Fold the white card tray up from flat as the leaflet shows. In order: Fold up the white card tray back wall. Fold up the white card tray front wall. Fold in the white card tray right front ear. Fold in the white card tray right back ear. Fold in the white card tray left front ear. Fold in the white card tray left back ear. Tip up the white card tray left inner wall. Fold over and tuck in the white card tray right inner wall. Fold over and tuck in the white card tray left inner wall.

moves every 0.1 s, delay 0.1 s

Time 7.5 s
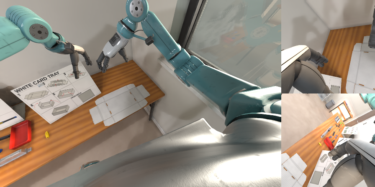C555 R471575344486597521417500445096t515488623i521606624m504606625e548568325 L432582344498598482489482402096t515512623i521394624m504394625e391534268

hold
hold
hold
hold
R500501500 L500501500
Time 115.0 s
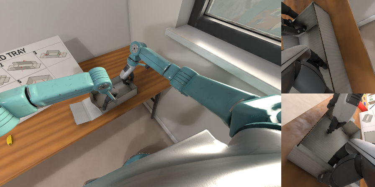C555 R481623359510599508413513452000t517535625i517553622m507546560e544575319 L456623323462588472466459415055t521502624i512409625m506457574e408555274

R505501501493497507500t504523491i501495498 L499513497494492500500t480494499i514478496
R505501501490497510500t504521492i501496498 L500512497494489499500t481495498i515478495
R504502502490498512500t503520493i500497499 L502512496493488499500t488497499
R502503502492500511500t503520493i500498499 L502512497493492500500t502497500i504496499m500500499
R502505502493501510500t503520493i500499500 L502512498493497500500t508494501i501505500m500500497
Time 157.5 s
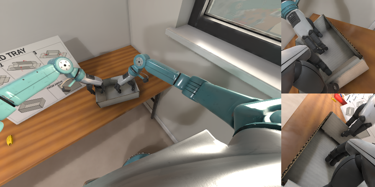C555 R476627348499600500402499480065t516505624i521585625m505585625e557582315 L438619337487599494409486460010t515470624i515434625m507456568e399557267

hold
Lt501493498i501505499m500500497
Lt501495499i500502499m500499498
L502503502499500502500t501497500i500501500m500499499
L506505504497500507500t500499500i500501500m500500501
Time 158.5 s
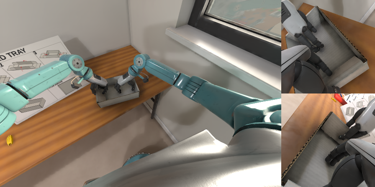C555 R476627348499600500402499480065t516505624i521585625m505585625e558582315 L440621338470595487414467462017t514477625i515435625m507457567e407554274

Lt504465488m500500497
L501505501t504468490m500500497
L500505501t503469490m500500497
L499505500m500500497
L499505500m500500497
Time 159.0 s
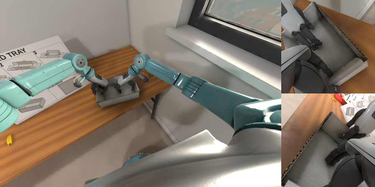C555 R476627348499600500402499480065t516505624i521585625m504585625e558582315 L439621338466593486415463462011t515474624i517439624m506457566e408553275

L498505500
Lm500499498
L497506500
hold
L497506500
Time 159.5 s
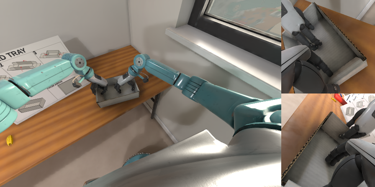C555 R476627348499600500402499480065t516505624i521585625m504585625e557582315 L439621338467593486415464463011t516473624i517438624m506456563e407553274

L497506500
hold
L497506500
hold
Li503521491m500499500
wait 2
L497504499499500499500
L497501500501500496500
L497500500502500493500
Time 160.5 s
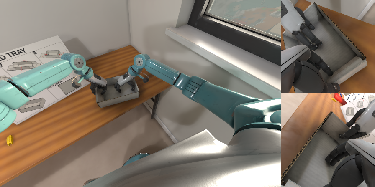C555 R476627348499600500402499480065t516505624i521585625m505585625e557582315 L438621338468594487414465462010t516471624i518437624m506455563e406553273

L497500500503500491500
L498500500504500489500
L499499500505500488500
L499500501504500491500
hold
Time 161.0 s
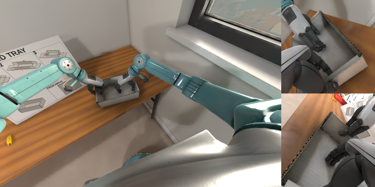C555 R476627348499600500402499480065t516505624i521585625m505585625e558582315 L438620337487599494409485460005t515467623i518440624m506455563e399558267

Lt504477491i501519492
hold
hold
L500500502502500494500
L499500501505500487500
L498500501507500484500
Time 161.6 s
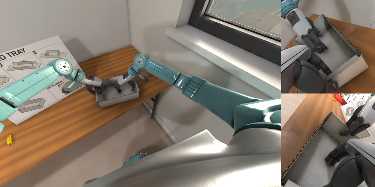C555 R476627348499600500402499480065t516505624i521585625m505585625e558582315 L438620337494600497409493460004t515467623i517441623m506455563e397560264

L498500501506500485500
L499500501504500490500
hold
hold
L501501502
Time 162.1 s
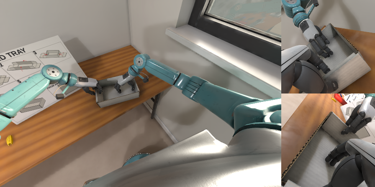C555 R476627348499600500402499480065t516505624i521585625m505585625e558582315 L437620337511599505409512460003t516466623i517441624m506455563e395564260

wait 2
L502502503497500506500
L503504503494500512500t505478491
L503506503493500515500e509484516
L503507503493500516500
L502509502493500517500
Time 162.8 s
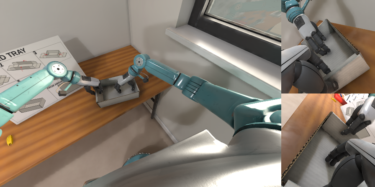C555 R476627348499600500402499480065t516505624i521585625m505585625e557582315 L437620337498600499408497460004t516467623i517442623m506455563e397560264

L502510502493500516500t505476491i502516494
L501512502493499516500
L499513501493499515500i501513495
L497515500494499512500t502473490i502515494
L495517500495499509500
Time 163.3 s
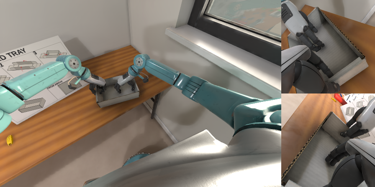C555 R476627348499600500402499480065t516505624i521585625m504586625e557582315 L438620338471595488413469462007t516472625i517444622m506455563e406554273

L494519500496499507500
L494521499496500507500
hold
hold
L493519498497499504500
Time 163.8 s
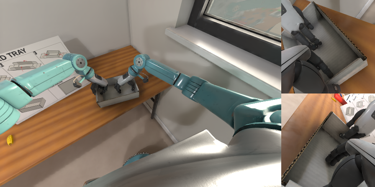C554 R476627348499600501402499480065t516505624i521586625m504586625e557582316 L439621338465593486415463463009t516474624i517444622m506455563e408554275

hold
hold
L493512499497499502500
L493506499
L495503499498499501500
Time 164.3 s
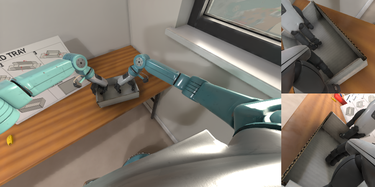C554 R476627348499600501402499480065t516505624i521585625m504586625e557582316 L438621338465593486415463463009t516473624i517444622m506455563e408554275

L496501500499500501500
L498500500
L500500501499500501500t501478492i502517493
L501500502500499500500t502478492i503516493
L500499502500499499500
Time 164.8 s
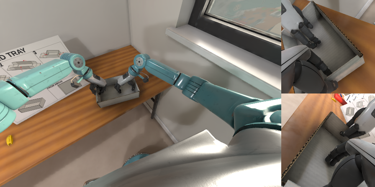C555 R476627348499600500402499480065t516505624i521585625m505585625e558582315 L437620337466593485415463463000t516465623i517445622m506455563e407553274

L500499501500500499500
L499500500
Lt502477490i491515492
hold
Lt504477490i492516491
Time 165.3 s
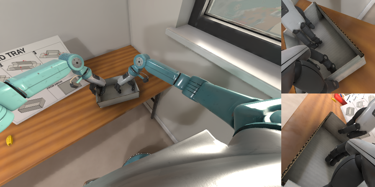C555 R476627348499600500402499480065t516505624i521585625m505585625e558582315 L437620337468594486415465462000t517465623i527447623m506455563e406554273

hold
hold
Lt508478491i500517492
hold
L498501502501500498500t508482493i500512495
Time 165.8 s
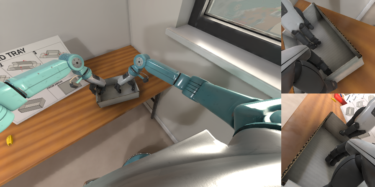C555 R476627348499600500402499480065t516505624i521585625m504585625e558582315 L437620337468593485414464463000t514465623i518446622m506455563e406554273

L497502501504500492500t508484495i500509497
L496504501506500487500t508486496i500507498e483508485
L496505500507500485500t507488496i501506498e482510484
L496506500506500485500t506489497i501506498
L496507499506500485500t505491497
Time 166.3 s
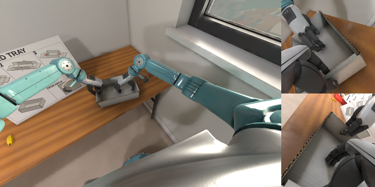C555 R476627348499600500402499480065t516505624i521585625m504585625e557582315 L437621337488599495409487461000t517464623i517445623m506455563e398558266

L496508499506499485500
L496508500506499485500t503492497i501506498
L497510500504500489500
L498512501502500495500t502493498
L500513500
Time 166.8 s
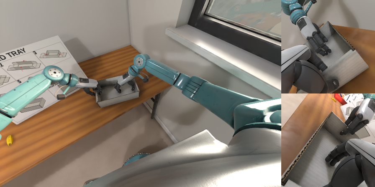C555 R476627348499600500402499480065t516505624i521585625m504585625e557582315 L436622337509599505409510460000t519465623i517445623m506454562e395564260

L500516500498500501500
L499518500497500503500
L499519500497500504500t497490497i500503499
L499518500497500504500
hold
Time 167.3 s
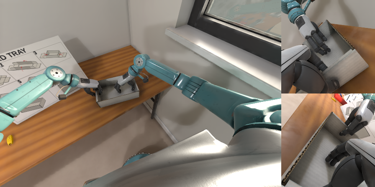C554 R476627348499600501402499480065t516505624i521585625m504586625e557582316 L437622338505600504408506460001t519466623i517445623m506454560e396564262

hold
hold
R501515500499500500500 L499509501499500500500t499495499i500501500m500500502
R500515499 L499502502t501500500i500500501m500500501
R500515499500500500500 L499500502500500500500t500501500i500499500
R501513499 L500499502t500502500i500499500
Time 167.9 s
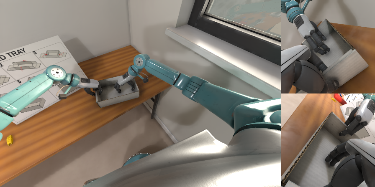C555 R476627348499600501402499480065t516504624i521584625m505584625e558582315 L437622337504600504408505460003t519467624i516444624m506454560e395564261

R502506499 L500497502i500498499
R501496499 L499493502t500503500i500497500
R495479498m500502500 L500480501t498507500i499491501m500500502
R487463496 L499466499t497504500i499493502m500501506e492481500
R483457494 L496456498t497507500i499489501m500501507e489475499
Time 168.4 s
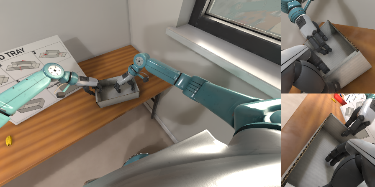C555 R475621346499600501402499480065t515506624i521586625m504586625e557580316 L437616337504600504408505460012t518473624i516438624m506454562e393559260

R482458494 L490453497t498502500i499495501m500502509
R482463494 L484456495t499507500i500492500m500500505
R482469494 L478462493t500511500i500489500m500499503
R485477495 L477472492t500516500i500484500m500500502
R488484497 L479481492t500518500i500483500m500501503
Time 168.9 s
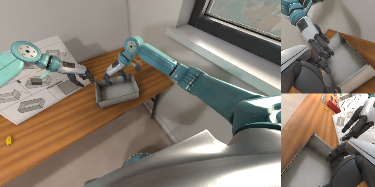C555 R467603344499600501402499480065t515507624i521587625m504587625e551574320 L430595335504600505408505460025t515481624i515426625m506456571e388551258

R493493498 L487490495
Li500494500
R500501500 L499501501t500502500
hold
L500501500
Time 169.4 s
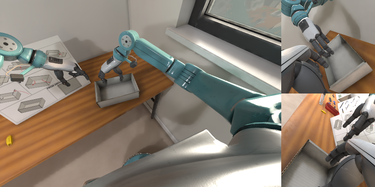C555 R463599342499600501402499480065t515507624i521587625m504587625e548572321 L425590333504600504408506460051t515498624i515408625m506457574e385548255

hold
hold
hold
hold
hold
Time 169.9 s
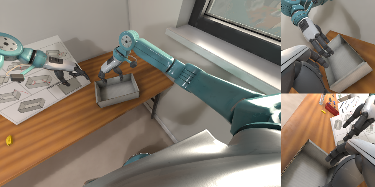C555 R463599343499600501402499480065t515507624i521587625m504587625e548572321 L425590333504600504408505460051t515498624i515408625m506457574e386548255

hold
hold
hold
hold
hold
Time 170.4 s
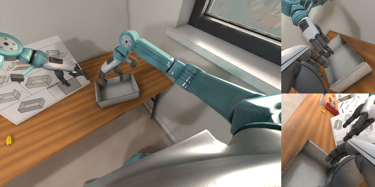C555 R463599343499600501402499480065t515507624i521587625m504587625e548572321 L425590333504600504408505460051t515498624i515408625m506457574e386548255

done
